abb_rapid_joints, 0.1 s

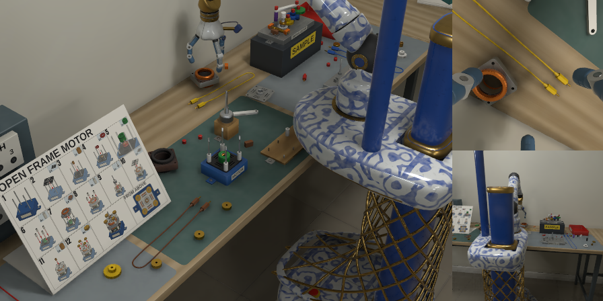R joints -6 45 -6 83 5 53 -96, 599 20 137, -1 0 -100, -9 100 0, 106, tips 0 -61 146, 53 31 146, -53 31 146. Torso joints 580. Base. Camera -641 1498 1257, 49 -62 -61, -78 -62 0
MoveAbsJ [-5.8,44.7,-5.5,82.6,4.7,53.5,-96.1], vmax, fine, tool0;
g_MoveTo 105.8;
Set_thumb [0.0,-61.0,146.2];
Set_index [52.5,30.7,146.3];
Set_middle [-52.5,30.7,146.3];
Set_torso [580.2];
Set_base [0.0,0.0,0.0];

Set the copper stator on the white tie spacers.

MoveAbsJ [-2.4,48.1,-3.0,76.7,2.9,55.4,-105.4], vmax, fine, tool0;
g_MoveTo 106.3;
Set_thumb [0.0,-61.1,146.2];
Set_index [52.6,30.4,146.2];
Set_middle [-52.6,30.4,146.2];
Set_base [0.2,0.2,0.0];
